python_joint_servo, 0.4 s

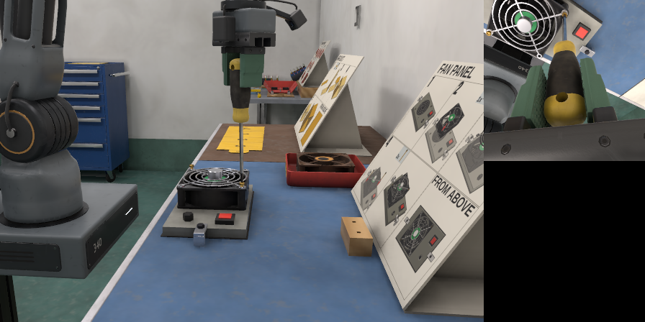R joints 7 2 99 0 79 -50, 443 -47 238, -1 0 -100, 69 -72 0, 31. Torso joints 398. Base. Camera 503 -768 288, -8 97 -25, 100 9 1
arm.servo_j([0.122, 0.040, 1.720, -0.003, 1.387, -0.881])
arm.gripper.move(0.031)
torso.move(0.398)
base.move(0.000, 0.000, 0.000)

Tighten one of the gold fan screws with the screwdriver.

arm.servo_j([0.122, 0.043, 1.730, -0.003, 1.374, -0.882])
arm.gripper.move(0.022)
